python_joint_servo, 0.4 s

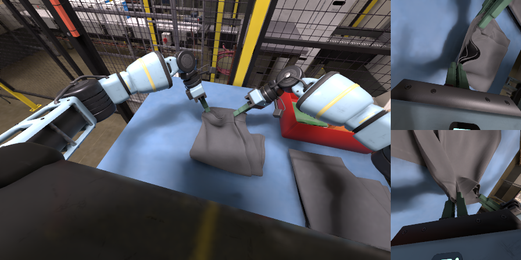R joints 105 25 -85 66 -64 70 -8, 596 -61 92, -13 61 -78, -61 57 55, 6. L joints 101 24 -74 68 101 -78 -26, 591 70 92, -12 -50 -86, -89 -32 31, 4. Torso joints 408. Base. Head 14 54. Camera 183 18 503, 56 14 -81, 25 -97 0
right.servo_j([1.834, 0.433, -1.477, 1.146, -1.117, 1.216, -0.134])
right.gripper.move(0.006)
left.servo_j([1.761, 0.413, -1.299, 1.193, 1.758, -1.369, -0.449])
left.gripper.move(0.004)
torso.move(0.408)
base.move(0.000, 0.000, 0.000)
head.move(0.251, 0.951)

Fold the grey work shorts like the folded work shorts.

right.servo_j([1.824, 0.394, -1.479, 1.061, -1.102, 1.249, -0.145])
right.gripper.move(0.008)
left.servo_j([1.754, 0.373, -1.298, 1.098, 1.776, -1.394, -0.456])
left.gripper.move(0.000)
